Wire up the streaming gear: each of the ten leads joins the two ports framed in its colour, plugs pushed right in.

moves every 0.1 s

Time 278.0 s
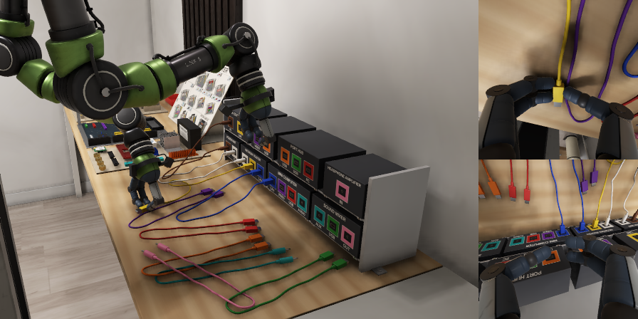C522 R516584494509595530454477586019t500482629i512518631m488518631e439539435 L444631498497600496567500425012t500515628i512487631m488486630e360537531

hold
Li500510495m500510495
hold
hold
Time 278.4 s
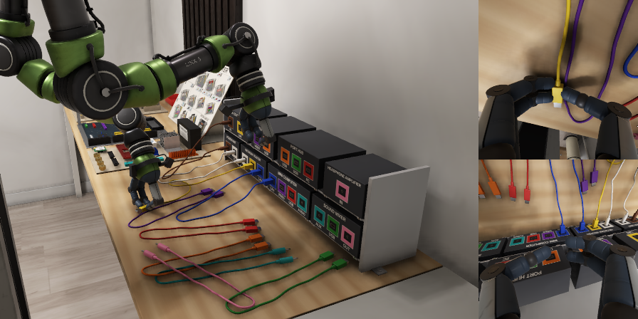C522 R516584494509595530454477586019t500482629i512518631m488518631e439539435 L444632498496600497567500425008t500512627i512487630m488487630e360537531

L499496502
L499490503
L501483504
L502479504
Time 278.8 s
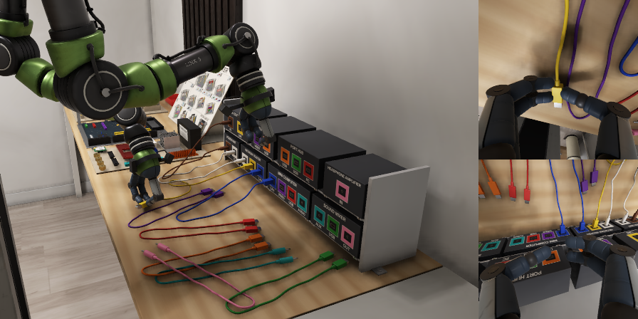C522 R516584494509595530454477586019t500482629i512518631m488518631e439539435 L444629499496600497567500425008t500512626i512486631m488487630e358537531

L502480504
L502484504
L501490502
L500495501
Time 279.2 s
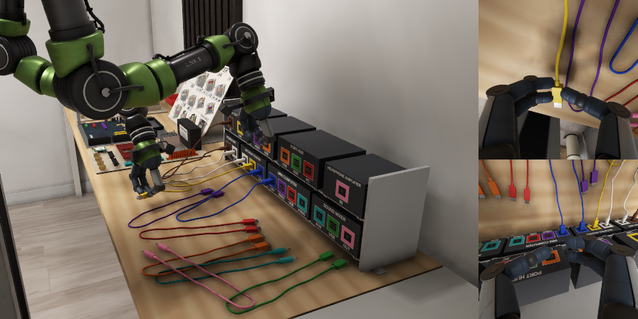C522 R516584494509595530454477586019t500482629i512518631m488518631e439539435 L445623501496600497567500425008t500512626i512486631m488487630e357536531

hold
hold
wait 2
L502493503501505500500
L505486507501512500500
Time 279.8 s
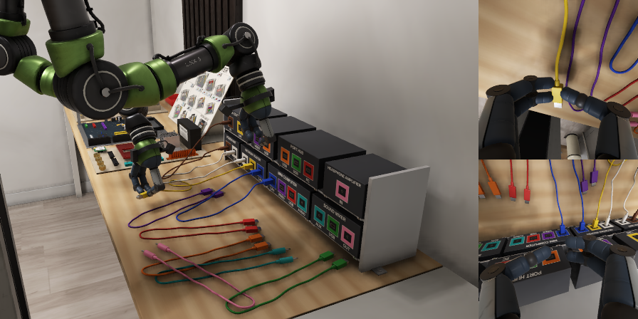C522 R516584494509595530454477586019t500482629i512518631m488518631e439539435 L445623501496600497566500425008t500511626i512486631m488487630e357536530

L508477513501521500500
L510472517501529501500
L512470519502535501500
L513471520502539501500
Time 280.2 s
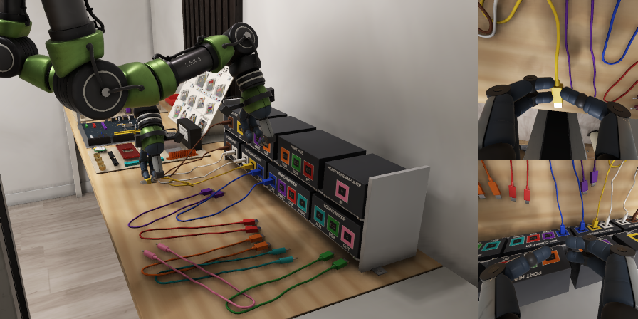C522 R516584494509595530454477586019t500482629i512518631m488518631e439539435 L449614506495600500540502408008t500511626i512486631m488487630e361537527

L513474521502541501500
L513477521503542501500
L512479521503542501500
L512482522503542500500
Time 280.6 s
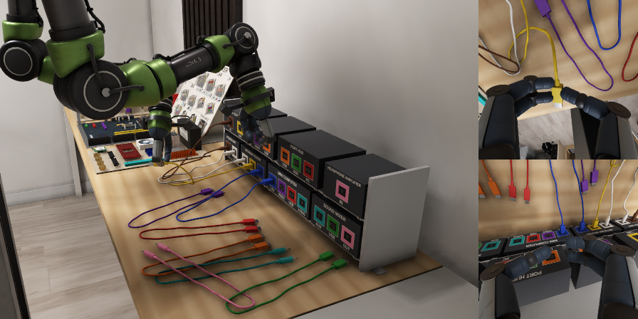C522 R516584494509595530454477586019t500482629i512518631m488518631e439539435 L453606514496600505492505400008t500511626i512486631m488487630e371539525

L511484523504540496500
L511486523506538491500
L510488523507536485500
L510490522509535482500
